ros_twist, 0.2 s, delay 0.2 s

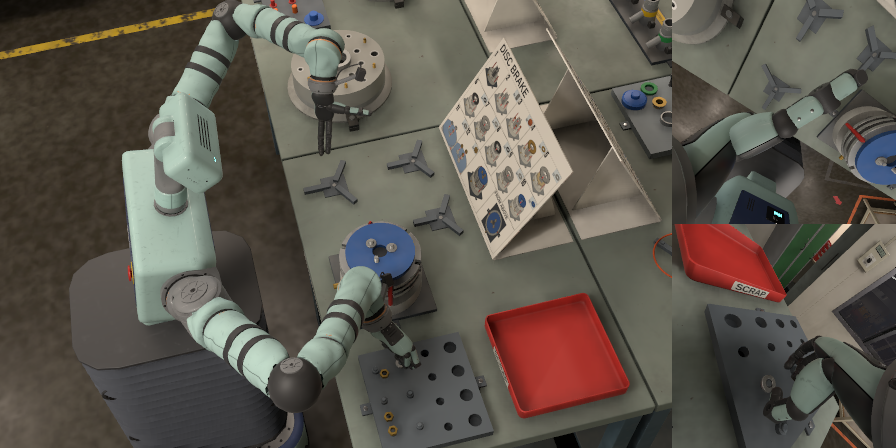R 454 -345 932, 0 0 -100, 50 -87 0, 18, tips 13 18 90, 14 61 92, 5 37 62. L 419 111 1112, -21 -89 -42, 9 -44 89, 71, tips 101 -4 42, 19 -89 104, 4 -85 108. Base. Camera 246 -1159 2545, 8 59 -80, 97 -23 -7

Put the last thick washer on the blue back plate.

right_twist: {linear: {x: -0.001, y: 0.001, z: -0.003}, angular: {x: 0.00, y: 0.00, z: 0.00}}
right_gripper: {position: 0.019}
right_thumb: {thumb_x: 0.000, thumb_y: 0.000, thumb_z: 0.000}
right_index: {index_x: 0.000, index_y: 0.000, index_z: 0.000}
right_middle: {middle_x: 0.000, middle_y: 0.000, middle_z: 0.000}
left_twist: {linear: {x: 0.000, y: 0.000, z: 0.000}, angular: {x: 0.00, y: 0.00, z: 0.00}}
left_gripper: {position: 0.071}
left_thumb: {thumb_x: 0.000, thumb_y: 0.000, thumb_z: 0.000}
left_index: {index_x: 0.000, index_y: 0.000, index_z: 0.000}
left_middle: {middle_x: 0.000, middle_y: 0.000, middle_z: 0.000}
cmd_vel: {linear: {x: 0.000, y: 0.000}, angular: {z: 0.00}}
